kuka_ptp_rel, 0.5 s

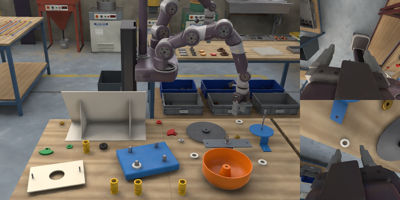R joints 14 58 3 95 1 23 39, 479 -292 82, 0 0 -100, -81 -59 0, 60. L joints 18 20 -5 116 0 49 -18, 400 302 332, 0 0 -100, 0 -100 0, 94. Torso joints 839. Base. Camera -109 -1802 914, 5 89 -45, 100 -5 2

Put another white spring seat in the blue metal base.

R: PTP_REL {A1 -2.05, A2 4.14, A3 -0.57, A4 -4.79, A5 -0.87, A6 1.24, A7 2.89}
L: PTP_REL {A1 0.04, A2 0.03, A3 0.00, A4 -0.03, A5 0.02, A6 0.00, A7 -0.05}
